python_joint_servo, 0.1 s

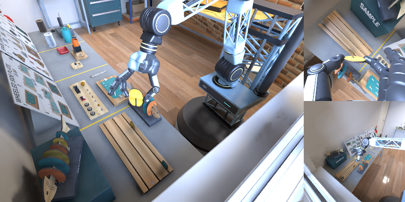R joints 6 13 12 90 6 54 43, 777 77 981, 38 16 -91, 72 -67 18, 55, tips 0 -41 176, 30 94 176, 0 37 177, -30 99 175. Torso joints 183. Camera 985 522 1439, -38 -60 -71, -86 52 2
arm.servo_j([0.109, 0.232, 0.201, 1.577, 0.099, 0.938, 0.748])
arm.gripper.move(0.055)
arm.move_thumb(0.000, -0.041, 0.176)
arm.move_index(0.030, 0.094, 0.176)
arm.move_middle(0.000, 0.037, 0.177)
arm.move_ring(-0.030, 0.099, 0.175)
torso.move(0.183)

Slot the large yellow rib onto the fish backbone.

arm.servo_j([0.216, 0.221, 0.243, 1.583, 0.220, 1.024, 0.407])
arm.gripper.move(0.040)
arm.move_thumb(0.000, -0.020, 0.171)
arm.move_middle(0.000, 0.008, 0.169)
